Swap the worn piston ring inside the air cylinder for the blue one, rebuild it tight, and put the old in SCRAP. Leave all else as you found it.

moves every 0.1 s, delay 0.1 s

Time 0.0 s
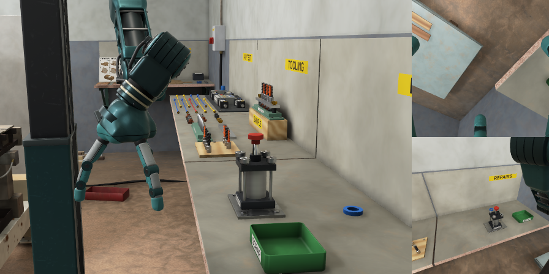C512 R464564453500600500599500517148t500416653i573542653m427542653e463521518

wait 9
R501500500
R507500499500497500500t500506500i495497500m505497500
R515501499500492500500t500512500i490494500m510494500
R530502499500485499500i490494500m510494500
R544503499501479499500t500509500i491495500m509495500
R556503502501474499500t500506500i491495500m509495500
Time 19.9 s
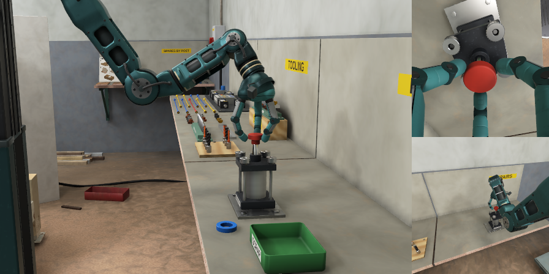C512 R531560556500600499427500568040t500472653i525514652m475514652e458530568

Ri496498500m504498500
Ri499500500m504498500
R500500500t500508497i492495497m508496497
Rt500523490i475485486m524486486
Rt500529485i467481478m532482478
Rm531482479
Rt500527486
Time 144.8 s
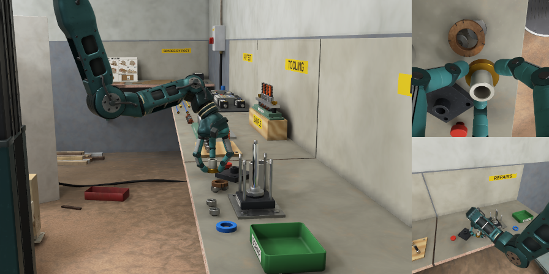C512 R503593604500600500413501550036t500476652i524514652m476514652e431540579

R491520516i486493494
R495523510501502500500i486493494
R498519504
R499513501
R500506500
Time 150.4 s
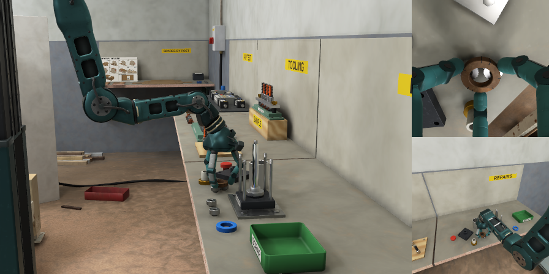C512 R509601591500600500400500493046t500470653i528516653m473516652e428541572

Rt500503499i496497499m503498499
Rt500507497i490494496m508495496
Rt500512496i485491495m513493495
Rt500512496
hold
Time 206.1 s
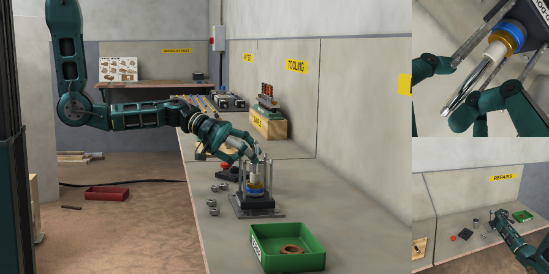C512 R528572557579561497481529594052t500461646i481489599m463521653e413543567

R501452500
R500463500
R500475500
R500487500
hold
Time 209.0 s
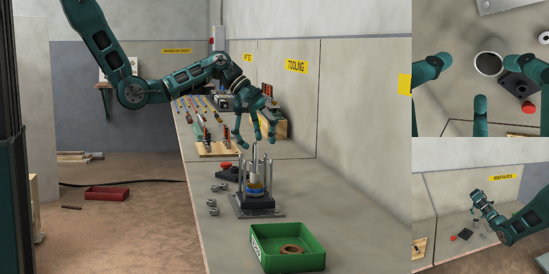C512 R537573594520598504422513561057t500457652i529517651m471517651e452532581

R504523511496490513500t500501500i508504501m492504501
R503518505497492510500m495503501
R501511502498494507500
R500505500
hold
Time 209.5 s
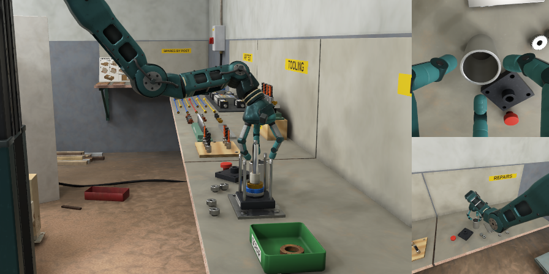C512 R539583598500600500412500547064t500460652i535520652m465520652e460526584

R499500499500500500500
hold
R500501500
R500508500
R500516500
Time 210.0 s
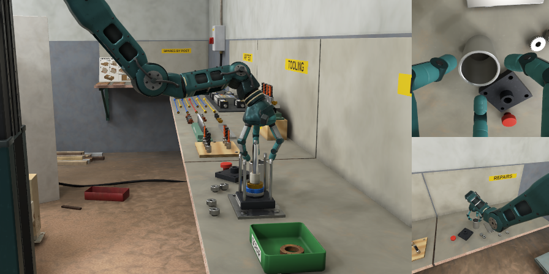C512 R538583598500600500412500547065t500460652i535520652m465520652e460526584

R499517500
R500513501
R500507500
R500502500
hold
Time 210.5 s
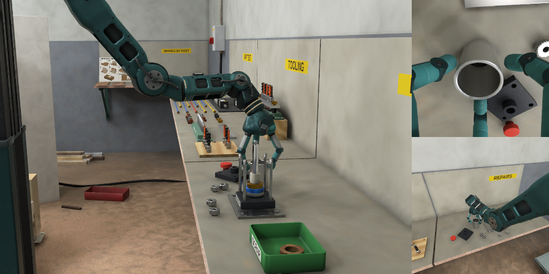C512 R538590598500600500412500547065t500460652i535520652m465520652e460526584

hold
Rt500502500i498499500m502499500
Rt500504500i496498500m504498500
Rt500504500
Rt500504500i496498500m504498500
Rt500499500i496498500m504498500
Ri496498500m499500500
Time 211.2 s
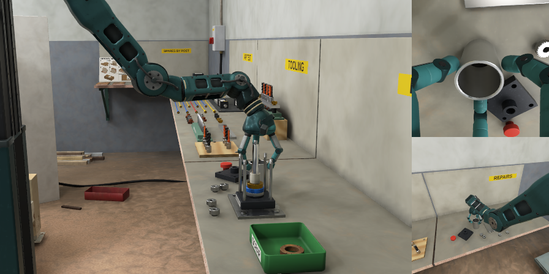C512 R538590598500600500412500547057t500463652i531518652m468518652e460526584

Ri496498500
Rt500505499i496497499m505497499
Rt500513497i487492495m516491495
Rt500520494i479488490m524486490
Rt500520493i477487489m525486489
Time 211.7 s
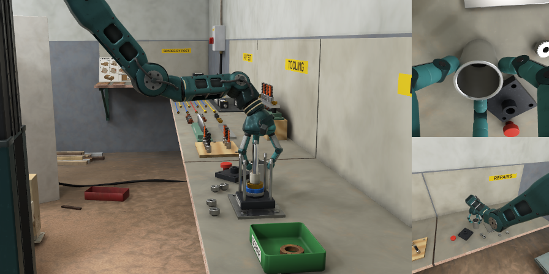C512 R538590598500600500412500547053t500464652i528516652m470517652e460526584

hold
hold
R500486499500502500500
R500472498500504500500
R500459495500505500500
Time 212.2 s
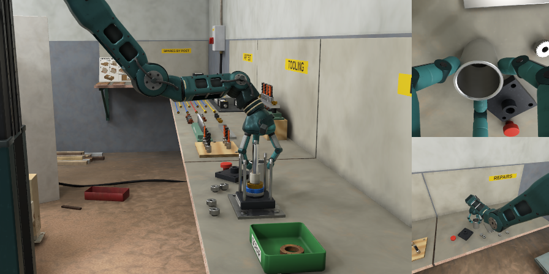C512 R538586598500600500413500549051t500464652i528516651m470517652e460526584

R498451491500506500500
R497448485500507500500
R497450481500507501500
R497452477500507501500
R496453473499507501500
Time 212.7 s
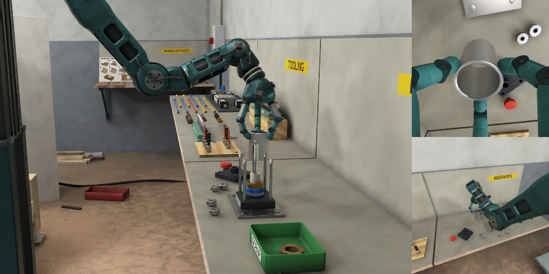C512 R537561591500600500419500559051t500464652i528516651m470517652e463524582

R495455469499507501500
R494457467500506500500
R494460464500506500500
R494463463500507501500
R494470462500509501500
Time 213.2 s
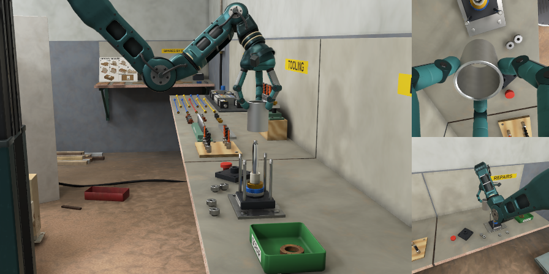C512 R533538573501600500427500569051t500464652i528516651m470517652e470520576

R494481463499509500500
R495501469499510500500
R496519477500510500500
R497535488500508500500
R498543495500506500500
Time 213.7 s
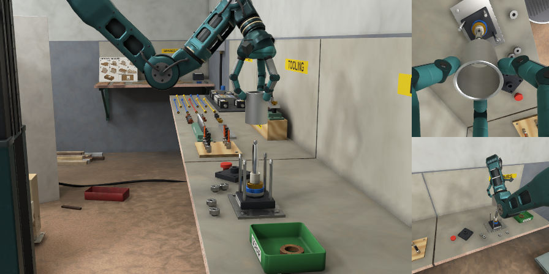C512 R531537557500600500440500580051t500464652i528516651m470517652e468522569

R499545499
R500544500i478487491m525487490
R500543500m525487490
R500542500m525487489
R500534500t500520493m525488489
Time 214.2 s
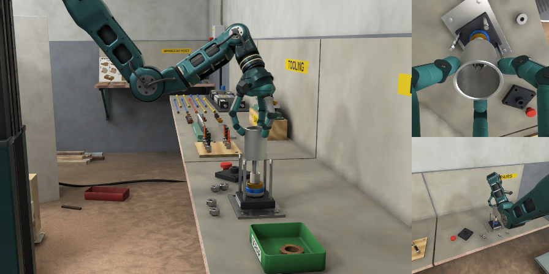C512 R530561556500600500443500582051t500464652i527516652m470517652e459529569

R500524501i478487490m525488489
R499512501m525488489
Rm525488489
Rm525488489
Rm525488489
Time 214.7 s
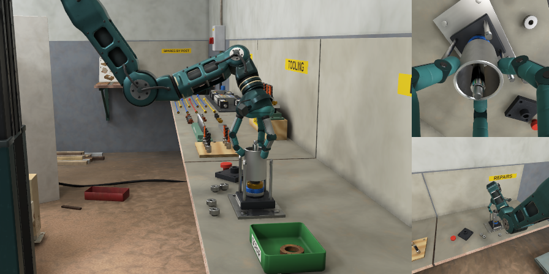C512 R530570557500600500443500582051t500464652i528516652m470517652e456530569

R500500500m525488489
Rm525488489
R500503499499500500500m525488489
R500508499m525488489
R500513499m525488489
R500513500m525488489
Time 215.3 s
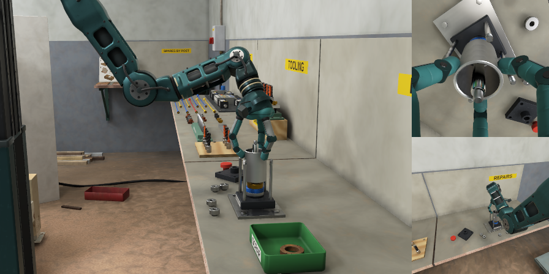C512 R530573556500600499443501582051t500464652i528516652m470517652e456531569

R499512500m525488489
R499510500m525488489
R500510500m525488489
R500511500m525488490
R500513500500500500500m525488490
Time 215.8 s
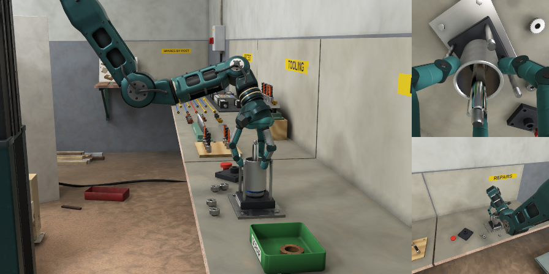C512 R530578556501600499443501582051t500464652i528516652m470517652e455531569

R500515500i479487490m525489490
R500516500i479487491m525489490
R500517500i479487491m525489490
R499515500i479487491m525489490
Ri479487491m525489490
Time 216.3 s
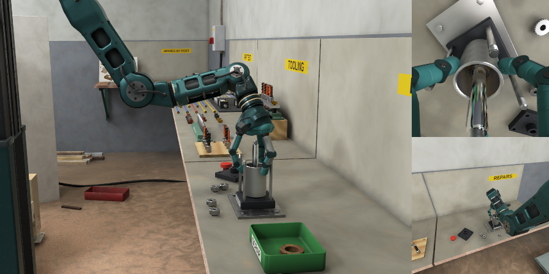C512 R531583556501600499443501582051t500464652i527516651m470517652e455532569

Ri479487491m525489490
Ri479487491m525489490
Ri479487491m525489490
R500505500i479487491m525489490
R500501500i479487491m525489490
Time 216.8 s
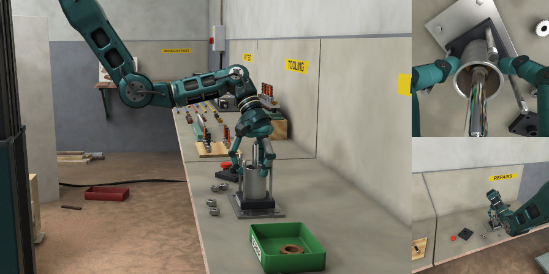C512 R530583556501600499443501582051t500464652i528516651m470517652e454532569

R500500500i479487491m525489490
R500500500i479487491m525489490
Ri479487491m525489490
Ri479487491m525489490
Ri479487491m525489490
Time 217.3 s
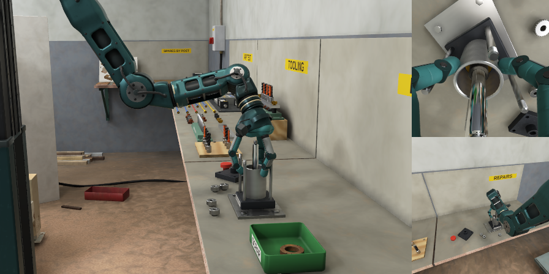C512 R530583556501600499443501582053t500463652i528516652m470517652e454532569

Rt500510497i489493496m513494496
Rt500499500i499500500m501500500
Ri501500500m499500500
Rt500499500i501501500m499501500
Rt500499500i502501500m499501500
Rt500498500i502501500m498501500
R500500500t500496500i503502500m497502500
Rt500497500m498501500
Rt500499500i504502500m498501500
Ri504502500m498501500
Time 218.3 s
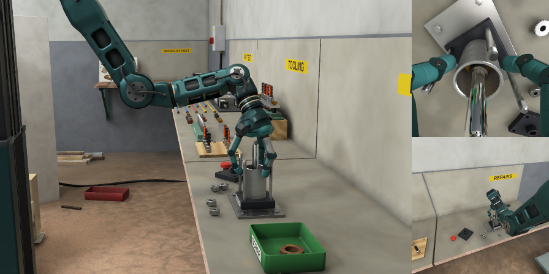C512 R530583556501600499443501582063t500459652i533519652m466520652e454532569

hold
R500499500
R500492500
R500481500500499500500t500499500
R500467502500496500500
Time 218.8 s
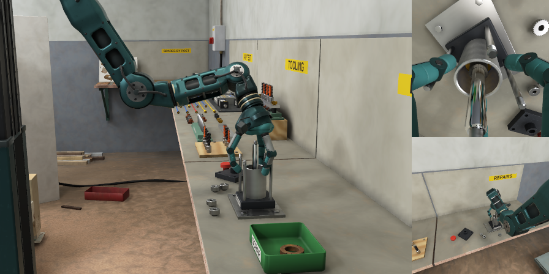C512 R530579556501600499443501582066t500459652i536521652m464521652e454532569

R500454504500493500500
R499448510500489500500
R497449519500487501500
R495460530500486501500
R494477541500485501500
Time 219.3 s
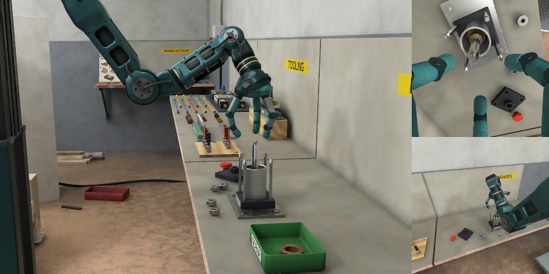C512 R529554564501600499428501569066t500458652i536521652m464521652e459529572

R493496548500485501500
R493511551500486501500
R493523550501489500500
R493529548501491500500
R493531546501491500500
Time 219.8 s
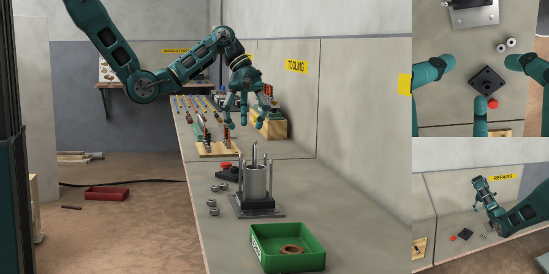C512 R526560591500600499414501550066t500458652i536521652m464521652e454531581

R493533546501491500500
R493534546501492500500
R493534545500492500500
R494536541500492500500
R494540537501492500500
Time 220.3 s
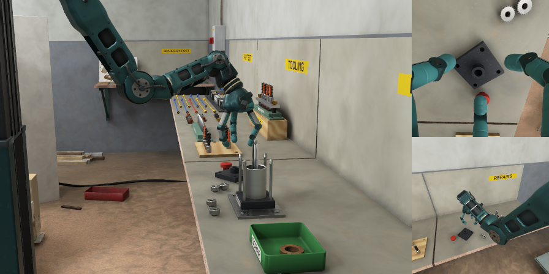C512 R523579615499600499407500536066t500458652i536521652m464521652e450531589

R496539528501492499500
R498532515501493499500
R499521506501495500500
hold
R500501500
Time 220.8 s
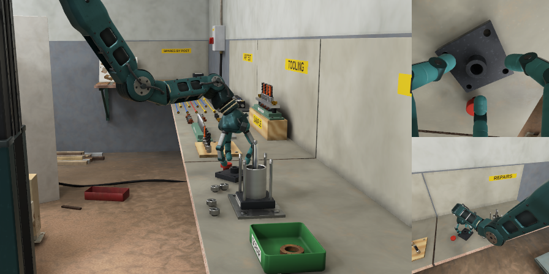C512 R521593623499600500403500526066t500458652i536521652m464521652e449530592

R500500499
hold
R501504500t500505500i496498500m504498500
R503512501t500510500i491495500m509495500
R504515502t500502500i497498500m504498500
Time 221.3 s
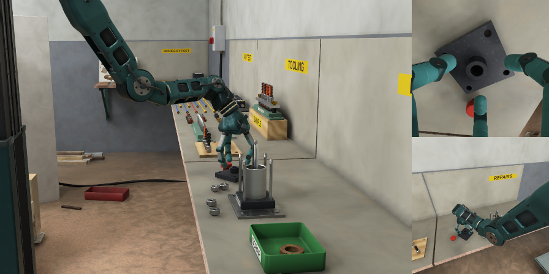C512 R522596623500600500404500526059t500462652i533519652m467519652e450530592

R503514501t500508498i488493497m512493497
R501510500t500502500i498499500m502499500
R499504500500500499500t500503501i498499501m502499501
Rt500498501m499501501
R499500500t500507498i490494497m510494497
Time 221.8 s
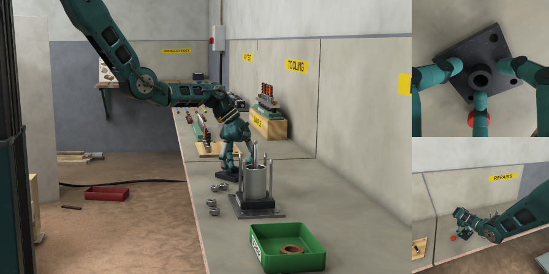C512 R522600623500600500404500526047t500467652i527516652m473516652e451529593

Rt500502500i499500500m500500501
Rt500503501i497498501m503498501
Rt500502502i499499502m501499502
Rt500504501
Rt500505500i495497500m505497500
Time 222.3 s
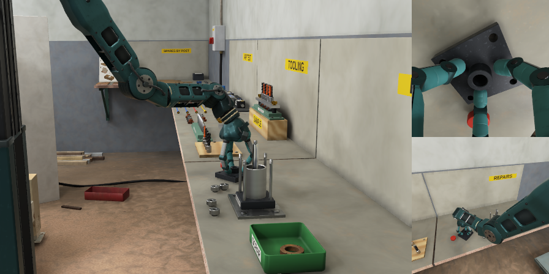C512 R522600623500600500404500526036t500472653i522513653m478513653e451529593

Rt500506500i495497500m505497500
Rt500506500i495497500m505497500
Rt500506500i495497500m502499500
Rt500505498i493496497m507496497
Rt500516492i479488488m521488488
Rt500526485i468482476m533481476
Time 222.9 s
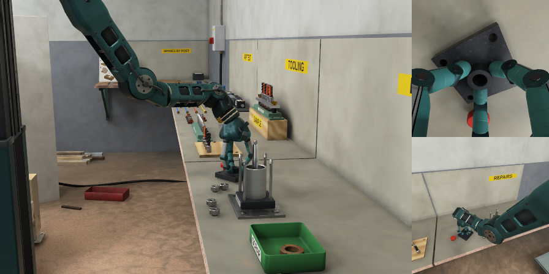C512 R522600623500600500404500526026t500478653i518510653m482511653e451529593

Rt500529482i465480472m535480472
Rt500528483
Rm534480473
Rt500527484
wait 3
R501498500
hold
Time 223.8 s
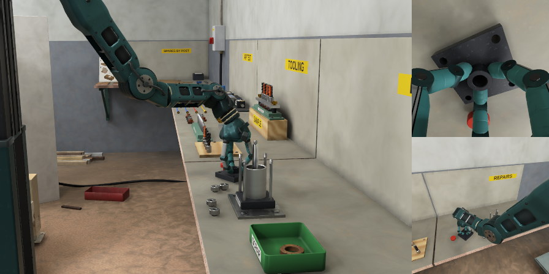C512 R522600623500600500404500526023t500480652i517510652m483510652e451529593

hold
hold
R500485498500503500500
R501471493500506500500
R502461482500509500500
R503458471500510500500
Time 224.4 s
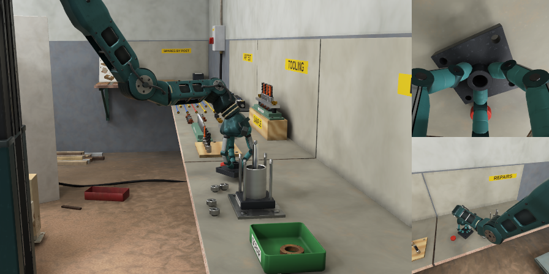C512 R523592621500600500405500532023t500480652i517510652m483510652e450530591

R505458462500510500500
R506463457500510501500
R506466455500510501500
R507467455500510500500
R506468454499510500500
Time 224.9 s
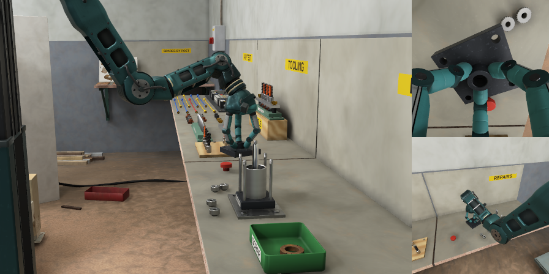C512 R525572600500600501413500549023t500480652i517510652m483510652e451532583

R506468454499510500500
R507467454499510500500
R507468455500510500500
R506469454500510500500
R506471454499510500500
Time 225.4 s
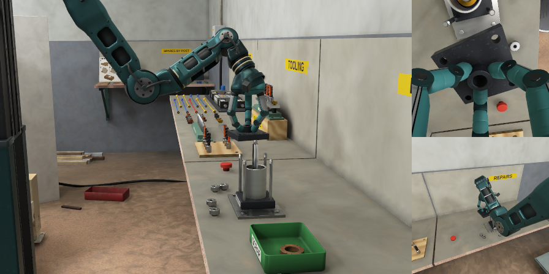C512 R529556575501600501424500564023t500480652i517510652m483510652e458529575

R506479457499510500500
R505490464500511500500
R503503476500510500500
R501512488499508500500
R500510496499505500500
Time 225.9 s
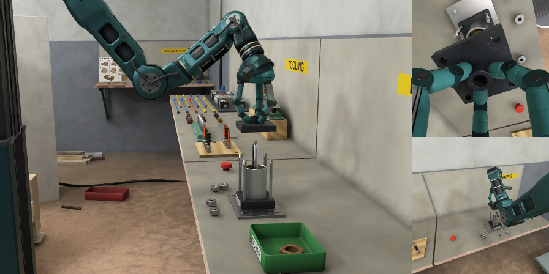C512 R531550557500600500437500577023t500480652i517510652m483510652e462527569

hold
R500499501500500500500
hold
hold
R500500500500497500500i465481473m535481473
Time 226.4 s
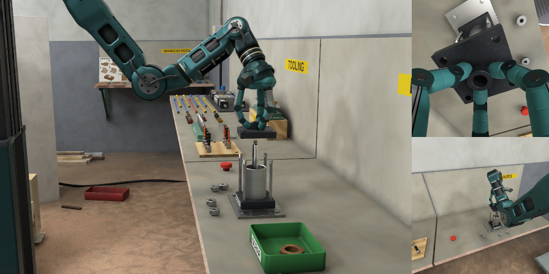C512 R531552556500600500439500579023t500480652i517510652m483510652e462527569

R499503500500495500500i465481473m535481473
R499506500500495500500i465482473m535481473
R499508500i465482473m535481473
R499510500i465482473m535481473
R499512500i465482473m535481473
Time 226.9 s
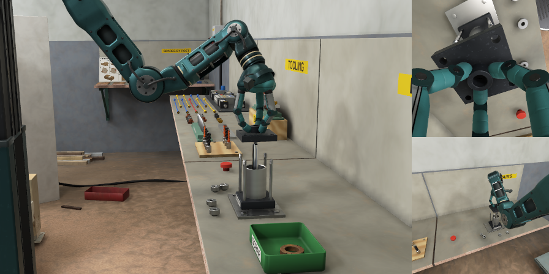C512 R531556556500600500434500575023t500480652i517510652m483510652e460528568

R500515500i465482473m535481473
R500519500i465482473m535481473
R500517500i465482473m535481473
R500513500i465482473m535481473
R500509500i465482473m535481473
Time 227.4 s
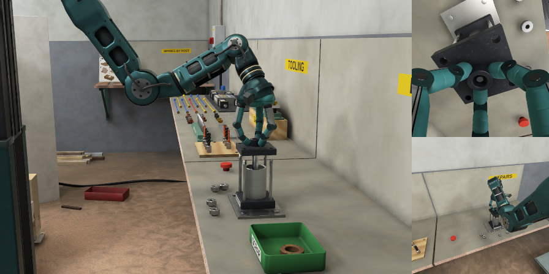C512 R531565556500600500434500575023t500480652i517510652m483510652e457530568

R499508500i465482473m535482473
Ri465482473m535482473
Ri465482473m535482473
Ri465482473m535482473
R500499500i465482473m535482473
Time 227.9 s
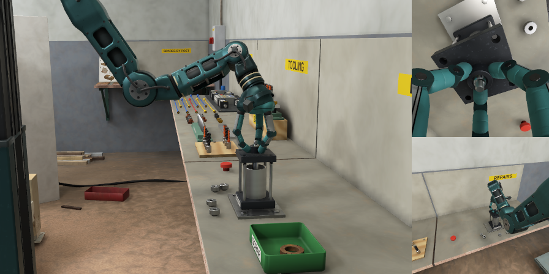C512 R531568556500600500434500575023t500480652i517510652m483510652e456531568

Ri465482473m535482473
R500500500i465482473m535482473
R500506500i465482473m535482473
R500513500i465482473m535482473
R499514500i465482473m535482473
R499509500i465482473m535482473
R500504500i465482473m535482473
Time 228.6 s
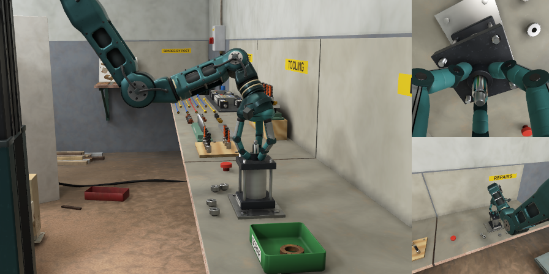C512 R531574556500600500434500575023t500480652i517510652m483510652e455531568

Ri465482473m535482473
Ri465482473m535482473
Ri465482473m535482473
R500501500t500521489i472486482m528486482
Rt500507497i490495495m510495495
Rt500499500i500500501m499500500
Rt500499500i501501500
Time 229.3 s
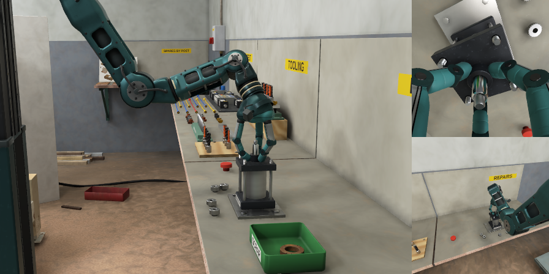C512 R531573556500600500434500575026t500478652i518510652m482511652e455531568

R500501500t500499500i501501500m499501500
Rt500498500i502501500m499501500
Rt500495500i505503500m495503500
Rt500494500i506504500m494503500
Ri507504500m494504500
Rt500497500m495503500
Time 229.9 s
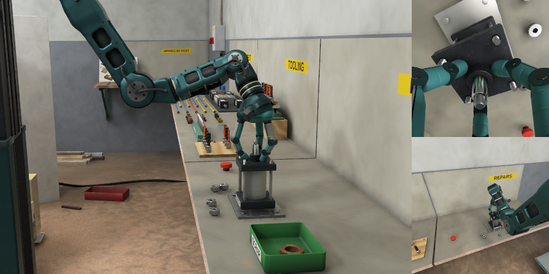C512 R531573556500600500434500575038t500472652i523513652m477513652e455531568

Rt500498500i504502500
R500499500t500502500i498499500m502499500
R500496500t500510497i487492495m513492495
R500487500500501500500t500520492i475485488m525485488
R500476501500502500500t500525488i470482481m530483481
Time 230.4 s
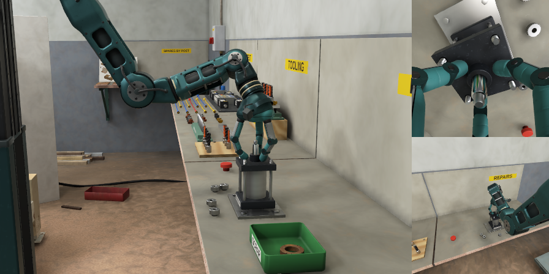C512 R531571556500600500435500576024t500478650i516510649m483510649e455531568

R499462503500506500500t500494503i508505504m492505504
R497453507500510500500t500486505i516509507m484509507
R494455514500513500500t500485505i520511508m481511508
R489472521500514500500t500494502i509505503m492505503
R485495529500514500500t500501500i501501500m499500500
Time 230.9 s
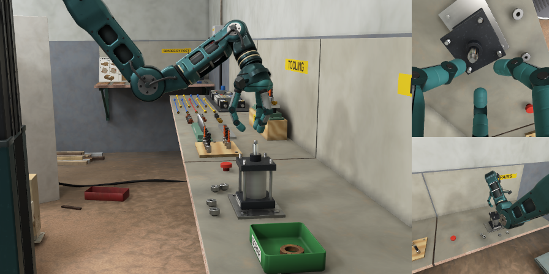C512 R528552562501600500450500587045t500469654i527515654m473515654e461527572

R483514535500514501500i497498499
R482528536500512501500m502499499
R483535534500510501500
R483540531500509500500
R485542529500508500500
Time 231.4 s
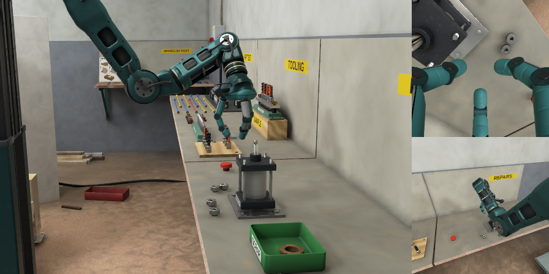C512 R519566580500600499469501595039t500472653i524514653m475514653e454531580

R486544527500508500500
R488545525501509500500
R489547521501510500500
R492546516500510500500
R495538509500508500500
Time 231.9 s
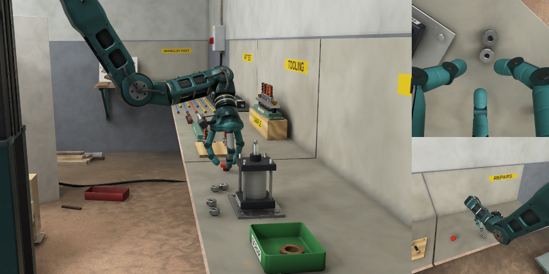C512 R513591592500600499486501599039t500472653i524514653m475514653e450532584

R498526504501506500500
R500513501501504500500
R501504500
R500500500
hold
R500501500t500502499i499499499m501499499
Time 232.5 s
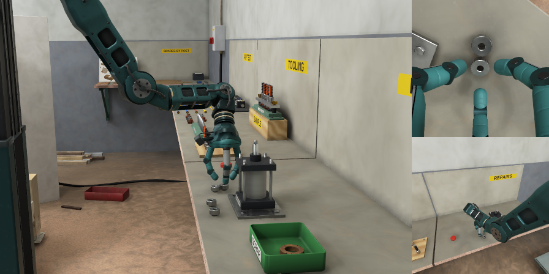C512 R513598593500600500492500600039t500472653i524514653m475514653e451531585

R500507500t500501500i499499500m502499500
R500513500t500501500
R500514500
R500511500
hold
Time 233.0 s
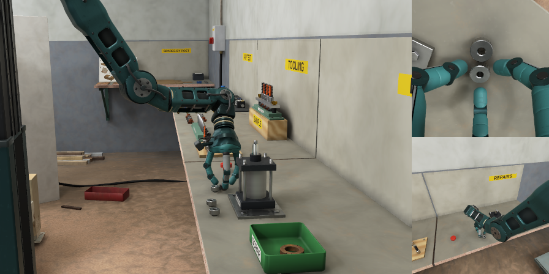C512 R513603593500600500492500600036t500473653i523513653m477513653e453531585

hold
R500500500
hold
Rt500503500i497498500m503498500
Rt500505500i495497500m505497500
Rt500505500
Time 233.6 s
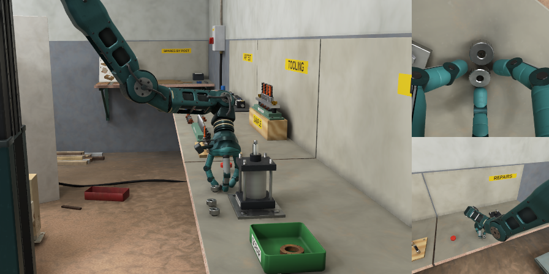C512 R512604593500600500492500600034t500475653i522513653m478512653e453531585

Rt500505500i495497500m505497500
Rt500505500i495497500m505497500
Rt500505500i495497500m505497500
Rt500502499i498499499m502499499
Rt500505497i493496496m507496496
